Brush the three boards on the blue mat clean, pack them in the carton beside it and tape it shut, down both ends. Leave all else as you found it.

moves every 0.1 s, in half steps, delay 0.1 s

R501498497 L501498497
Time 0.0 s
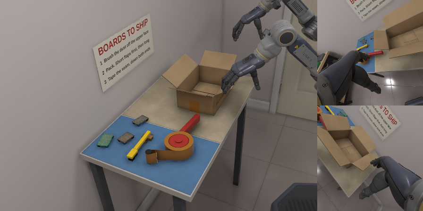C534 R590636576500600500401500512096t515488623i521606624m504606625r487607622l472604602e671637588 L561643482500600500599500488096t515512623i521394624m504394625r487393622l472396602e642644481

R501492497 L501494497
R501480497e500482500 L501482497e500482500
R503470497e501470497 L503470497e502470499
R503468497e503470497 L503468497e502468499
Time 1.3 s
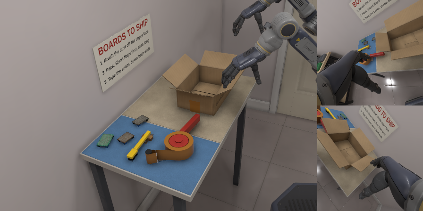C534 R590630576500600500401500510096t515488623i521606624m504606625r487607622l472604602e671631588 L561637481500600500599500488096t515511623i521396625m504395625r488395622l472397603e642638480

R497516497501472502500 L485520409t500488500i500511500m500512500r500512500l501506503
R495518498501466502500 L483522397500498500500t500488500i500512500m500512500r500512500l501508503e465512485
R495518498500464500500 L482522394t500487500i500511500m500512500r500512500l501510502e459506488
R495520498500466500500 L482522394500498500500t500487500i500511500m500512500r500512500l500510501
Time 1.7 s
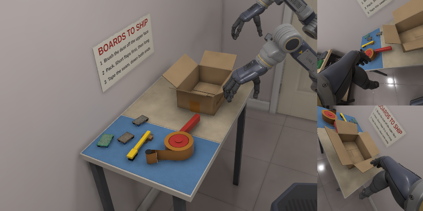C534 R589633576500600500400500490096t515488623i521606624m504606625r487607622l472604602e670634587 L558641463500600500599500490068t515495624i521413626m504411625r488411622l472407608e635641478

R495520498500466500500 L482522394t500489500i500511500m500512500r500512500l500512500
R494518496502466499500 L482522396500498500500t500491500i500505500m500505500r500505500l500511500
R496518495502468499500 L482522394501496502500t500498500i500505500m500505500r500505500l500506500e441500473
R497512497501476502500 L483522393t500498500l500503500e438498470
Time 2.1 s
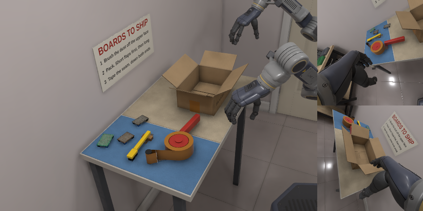C534 R587638576500600500407500464096t515488623i521606624m504606625r487607622l472604602e668636586 L553646440500600500600500491041t515481624i521425626m504425625r488425622l473422609e623642473

R499506498501486502500 L484522395500498500500i500504500e434498461
R502502499500494500500 L482524396500498500500t500491498i500506499m500503499l500501500e434498454
L482524394t500499500i500500499m500501500e434496450
R501498497 L482522396500498500500i500498500e437496445
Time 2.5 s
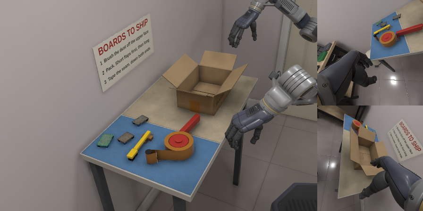C534 R586640576500600500412500453096t515488623i521606624m504606625r487607622l472604602e667637586 L549651417500600501600500493035t515478624i521429625m504428625r488427622l473425609e609642464

L483520404e445496444
L487516426498498501500e462498455
L494510451e477498472
L499504475e491500486
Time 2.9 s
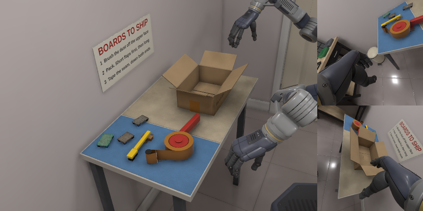C534 R586640576500600500412500453096t515488623i521606624m504606625r487607622l472604602e667637586 L545656397500600501600500494036t515478624i521428625m504428625r488427622l473425609e597641452

hold
hold
hold
hold
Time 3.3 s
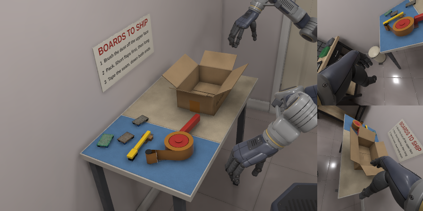C534 R586640576500600500412500453096t515488623i521606624m504606625r487607622l472604602e667637586 L545656394500600500600500494036t515479624i521427625m504428625r488427622l473425609e595641451

hold
R503498497
R504496494
L503498497
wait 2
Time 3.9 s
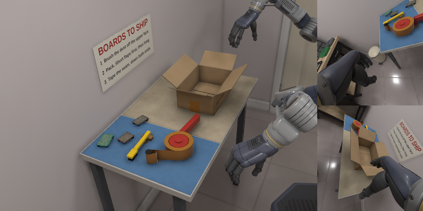C534 R587640575500600500412500453096t515488623i521606624m504606625r487607622l472604602e667637586 L545656394500600500600500494036t515479624i521428625m504428625r488427622l473425609e595641451

hold
B503501496
B511505486
B523511472
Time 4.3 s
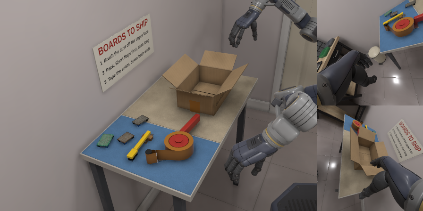C534 R587640576500600500411500453096t515488623i521606624m504606625r487607622l472604602e667637586 L544656395500600500600500493036t515479624i521428625m504428625r488427622l473425609e595640451

B535516458
L492506496502500499500 B544519446
B550521439
B552522436
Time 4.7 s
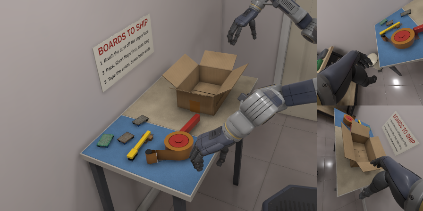C534 R586640582500600500406500466096t515488623i521606624m504606625r487607622l472604602e667637581 L518657408500600501598500479036t515479624i521427625m504428625r488427622l473425609e579640456

B552521436
B548520440
B542518448
B533514459
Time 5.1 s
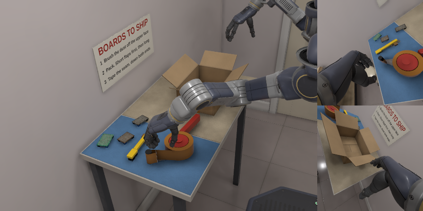C534 R585640591500600500401500485096t515488623i521606624m504606625r487607622l472604602e666637575 L486657434500600500592500461036t515479624i521427625m504428625r488427622l473425609e555640469

R506498498 B522509473
B509504488
hold
hold
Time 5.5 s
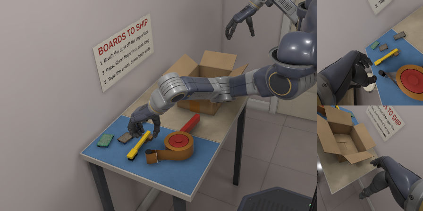C534 R586640595500600500400500491096t515488623i521606624m504606625r487607622l472604602e665637572 L476657445500600500589500455036t515479624i521427625m504428625r488427622l473425609e545640477

hold
hold
hold
hold
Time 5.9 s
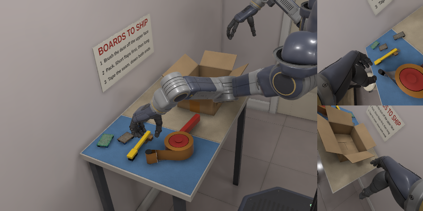C534 R587640595500600500400500491096t515488623i521606624m504606625r487607622l472604602e665637572 L477656444500600500589500455036t515479624i521427625m504428625r488427622l473425609e545640476

hold
hold
hold
hold
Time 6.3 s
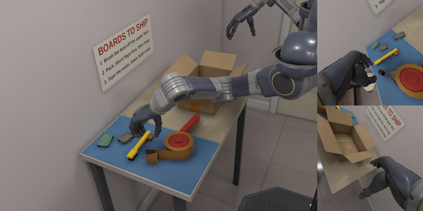C534 R587640595500600500400500491096t515488623i521606624m504606625r487607622l472604602e665637572 L477656444500600500589500455036t515479624i521427625m504428625r488427622l473425609e545640476

Le499524481
Le499550458
Le500558444
Le499554441
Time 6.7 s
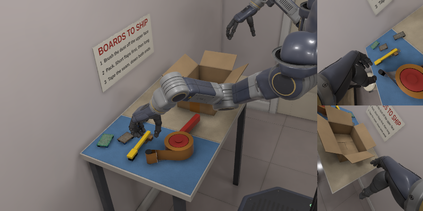C534 R587640595500600500400500491096t515488623i521606624m504606625r487607622l472604602e665637572 L477656444500600500589500455036t515479624i521427625m504428625r488427622l473425609e545646472

Le498550439
Le498544439
Le498536439
Le499532441
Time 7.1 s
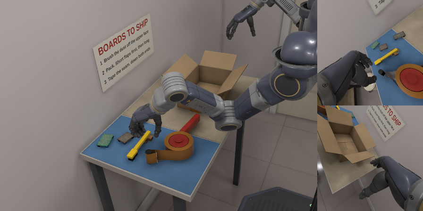C534 R587640595500600500400500491096t515488623i521606624m504606625r487607622l472604602e665637572 L477656444500600500589500455036t515479624i521427625m504428625r488427622l473425609e545657459

Le497528441
Le497524441
Le498518443
Le499514445
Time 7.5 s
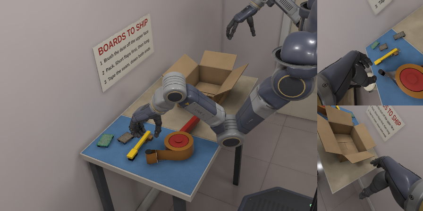C534 R587640595500600500400500491096t515488623i521606624m504606625r487607622l472604602e665637572 L477656444500600500589500455036t515479624i521427625m504428625r488427622l473425609e545663446

L501500497e499510462
Le499504485
hold
hold
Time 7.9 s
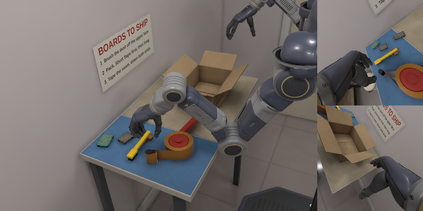C534 R587640595500600500400500491096t515488623i521606624m504606625r487607622l472604602e665637572 L477656444500600500589500455036t515479624i521427625m504428625r488427622l473425609e545665438

hold
L498498501
L494492507501500502500e494498496
L488488513502500506500e491498488
L483484517503502507500e488496485
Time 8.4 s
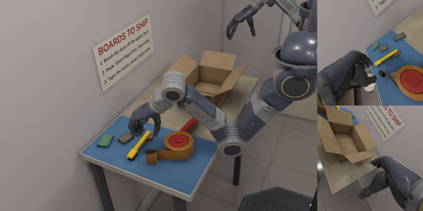C534 R587640595500600500400500491096t515488623i521606624m504606625r487607622l472604602e665637572 L476655445499600501589501455036t515479624i521427625m504428625r488427622l473425609e544665437

L479480523501502508500e485494482
L477476530502502510500e482492479
L477476534502502510500e482492475
L476480539504504509500e481490471
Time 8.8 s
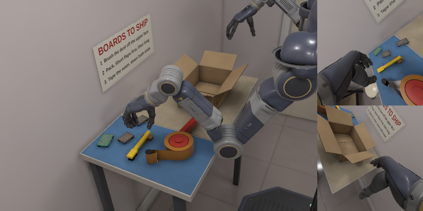C534 R587640595500600500400500491096t515488623i521606624m504606625r487607622l472604602e665637572 L471651452492600502588508454036t515479624i521427625m504428625r488427622l473425609e541664433

L477482541503504507500e478490465
L481490541503502507500e479488461
L484496542502502506500e481488460
L488506541e482486458
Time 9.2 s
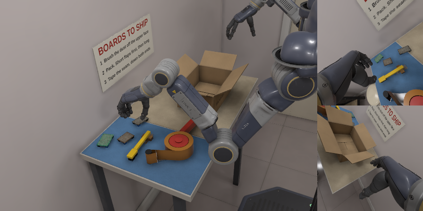C534 R587640595500600500400500491096t515488623i521606624m504606625r487607622l472604602e665637572 L465648461487599503587513452036t515479624i521427625m504428625r488427622l473425609e536661426

L490514536501502502500e483484455
L494526530502502499500e487486454
L496534525500500496500e487484454
L500540517500500494500e489482455
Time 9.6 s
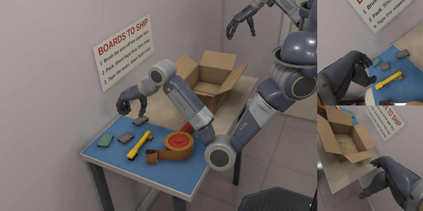C534 R587640595500600500400500491096t515488623i521606624m504606625r487607622l472604602e665637572 L463652469487599503586513451036t515479624i521427625m504428625r488427622l473425609e533658416

L502546510499498492500e492484456
L504550505499496492500e495484459
L506548498499496492500e497486465
L506544493499496492500e497486469
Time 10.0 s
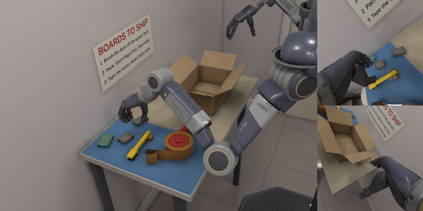C534 R587640594500600500400500491096t515488623i521606624m504606625r487607622l472604602e665637572 L464663472493600502588507452036t515479624i521427625m504428625r488427622l473425609e531655406

L506540493497496493500e497488475
L506534493497496493500e499490481
L505524492e499494485
L504514492501498497500e500496489
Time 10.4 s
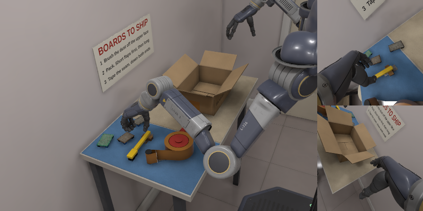C534 R587640594500600500400500491096t515488623i521606624m504606625r487607622l472604602e665637572 L465671470499600500589501455036t515479624i521427625m504428625r488427622l473425609e531652400

hold
L502500499500500500500
hold
hold
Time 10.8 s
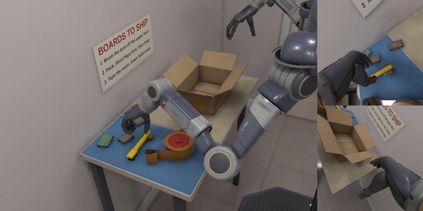C534 R587640594500600500400500491096t515488623i521606624m504606625r487607622l472604602e665637572 L465673470500600500590500455036t515479624i521427625m504428625r488427622l473425609e531652399

L501510497
L501520497
L501530497
L501534497
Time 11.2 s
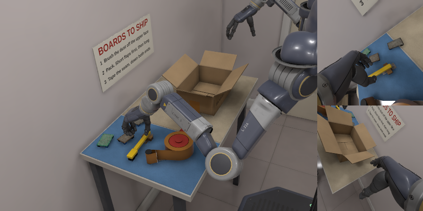C534 R587640594500600500400500491096t515488623i521606624m504606625r487607622l472604602e665637572 L465676470500600500589500455036t515479624i521427625m504428625r488427622l473425609e532653399

L503536497
L501534497
L502530499
L502522499
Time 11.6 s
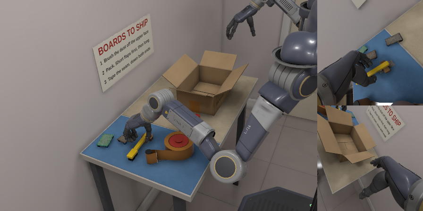C534 R587640594500600500400500491096t515488623i521606624m504606625r487607622l472604602e665637572 L465684470500600500590500455036t515479624i521427625m504428625r488427622l473425609e536656400

L502512499
hold
L501500497
hold
Lt500496500i500505500m500504500r500504500l500504500
Lt500495500m500505500r500505500l500505500
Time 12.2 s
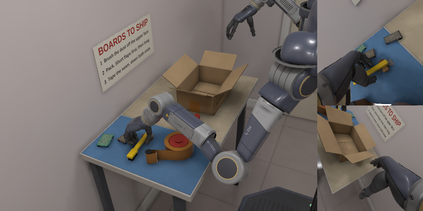C534 R587640594500600500400500491096t515488623i521606624m504606625r487607622l472604602e665637572 L465686470500600500590500455036t515479624i521427625m504428625r488427622l473425609e537657400

Lt500495500i500505500m500505500r500505500l500505500
Lt500495500i500506500m500505500r500505500l500505500
Lt500496500i500505500m500505500r500505500l500505500
Lt500496500i500506500m500505500r500505500l500505500
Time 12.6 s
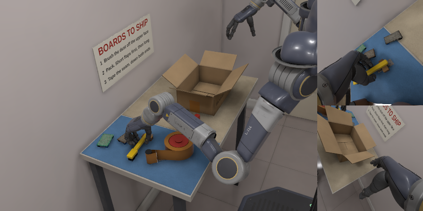C534 R587640594500600500400500491096t515488623i521606624m504606625r487607622l472604602e665637572 L465686470500600500590500455025t515473624i521433626m504434625r488433622l473431609e537657400

Lt500496500i500506500m500505500r500505500l500505500
Lt500496500i500506500m500505500r500505500l500505500
Lt500496500i500506500m500505500r500505500l500505500
Lt500499500i500502500m500501500r500506500l500506500
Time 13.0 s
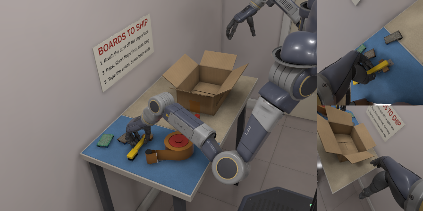C534 R587640594500600500400500491096t515488623i521606624m504606625r487607622l472604602e665637572 L465686470500600500590500455014t515469625i521440626m504440626r488439622l472437609e537657400

Lt500493498i500503499m500501499r500506500l500506500
Lt501487496i500505497m500501498r500502499
Lt501483495i499508497m500503498r500503499
Lt500485495
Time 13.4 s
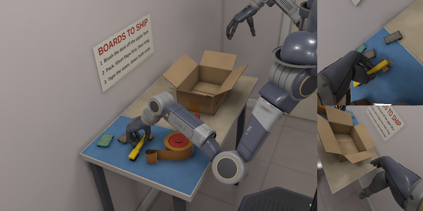C534 R587640594500600500400500491096t515488623i521606624m504606625r487607622l472604602e665637572 L465686470500600500590500455012t516469625i521441626m504441625r487443622l472444609e537657400

Li499510497m500504499r500502499l500501500
hold
Lr501502499
L500496500
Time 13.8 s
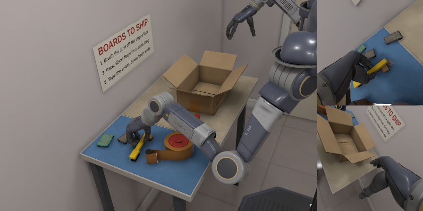C534 R587640594500600500400500491096t515488623i521606624m504606625r487607622l472604602e665637572 L465686470500600500590500455011t516467624i520441626m504442625r487443622l472445609e537657400

L500482500
L493468503
L465468520500498500500e452466516
L433480538e434452535
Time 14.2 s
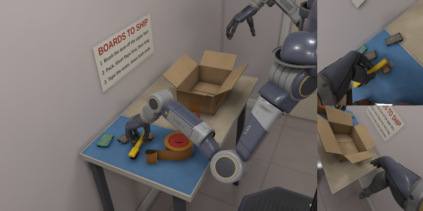C534 R587640594500600500400500491096t515488623i521606624m504606625r487607622l472604602e665637572 L464683470500600500590500455011t516468624i520441626m504442625r488443622l472445609e535656400

L416490549500496500500e432446553
L413496552500494500500e438446564
L416500549501494502500
L428506542501496502500
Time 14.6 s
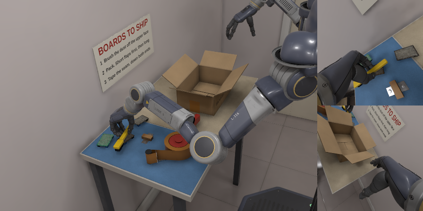C534 R586640595500600500400500491096t515488623i521606624m504606625r487607622l472604602e665637572 L447680480501600500591499458011t516468624i520441626m504442625r488443622l472445609e521645410

L456516525
L476524511
L460520508
L439506514t498486496m500503499r500501499
